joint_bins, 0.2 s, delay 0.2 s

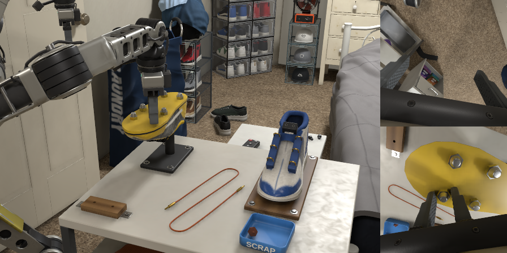R joints 123 32 -109 87 117 -91 57, 472 -154 190, 0 0 -100, 12 99 0, 26. L joints 14 121 11 112 129 -100 25, 294 369 259, 0 0 -100, 0 100 0, 110. Torso joints 293. Base. Camera 283 -1210 633, 24 88 -40, 97 -26 -1

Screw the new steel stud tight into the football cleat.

121 130 139 128 122 122 46 60 128 128 128 128 128 128 128 255 128 128 128 128
